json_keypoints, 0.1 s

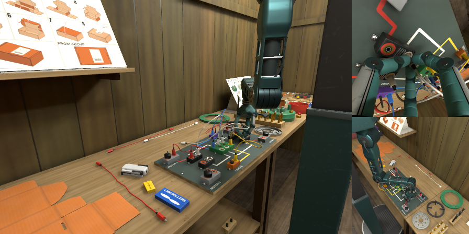R 230 -164 52, -10 49 -86, -15 85 50, 5, tips 0 -9 149, 10 6 150, -10 6 150. Base. Camera -172 689 396, 69 -68 -27, -71 -71 -3
{"arm": {"points": [242.2, -222.9, 155.7, 231.8, -174.3, 45.8, 227.9, -152.9, 58.5], "thumb": [0.0, -9.1, 149.0], "index": [10.1, 5.8, 150.1], "middle": [-10.3, 5.9, 150.3]}, "base": [0.0, 0.0, 0.000]}

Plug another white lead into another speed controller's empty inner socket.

{"arm": {"points": [241.5, -219.0, 145.6, 232.7, -181.0, 29.3, 225.0, -138.1, 54.9], "thumb": [0.0, 10.7, 136.2], "index": [-27.9, -10.2, 115.9], "middle": [28.7, -12.1, 113.3]}, "base": [0.1, 0.0, 0.000]}
